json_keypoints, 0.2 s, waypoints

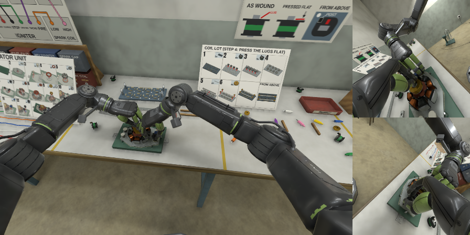R 500 46 867, 0 1 -100, 6 100 1, 18, tips 25 35 122, 24 66 125, 7 69 125, -10 40 64, -21 39 57. L 540 105 882, -9 -42 -90, 20 88 -43, 0, tips 15 -48 122, 24 -51 126, 6 -48 124, -10 -42 59, -22 -41 54. Base. Head -6 46. Camera 102 -6 1375, 69 -7 -72, -10 -100 0
{"right": {"points": [499.6, 44.1, 987.2, 498.8, 26.6, 866.9, 501.0, 64.7, 867.4], "thumb": [25.4, 34.6, 122.2], "index": [24.1, 66.4, 125.0], "middle": [6.9, 69.1, 125.1], "ring": [-10.1, 39.6, 63.7], "little": [-21.1, 39.3, 57.3]}, "left": {"points": [551.6, 154.6, 990.8, 542.4, 113.5, 878.0, 538.5, 95.8, 886.5], "thumb": [15.3, -47.5, 122.2], "index": [24.1, -50.6, 125.7], "middle": [5.9, -48.2, 124.0], "ring": [-9.8, -41.8, 59.4], "little": [-21.5, -40.7, 53.8]}, "base": [0.0, 0.0, 0.000], "head": [-0.099, 0.799]}

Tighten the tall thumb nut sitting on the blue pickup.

{"right": {"points": [502.3, 42.1, 983.0, 501.0, 16.0, 862.8, 504.1, 70.1, 863.2], "thumb": [14.5, 22.3, 124.4], "index": [24.1, 69.9, 125.2], "middle": [5.9, 71.1, 125.3], "ring": [-10.1, 39.6, 65.7], "little": [-20.7, 39.4, 58.3]}, "left": {"points": [552.0, 153.8, 987.9, 542.6, 113.3, 874.9, 538.7, 94.9, 883.7], "thumb": [15.7, -50.6, 121.3], "index": [22.4, -46.0, 123.5], "middle": [6.3, -46.0, 123.1], "ring": [-9.8, -42.8, 57.5], "little": [-21.5, -40.7, 52.8]}, "base": [0.0, 0.2, 0.001], "head": [-0.099, 0.801]}
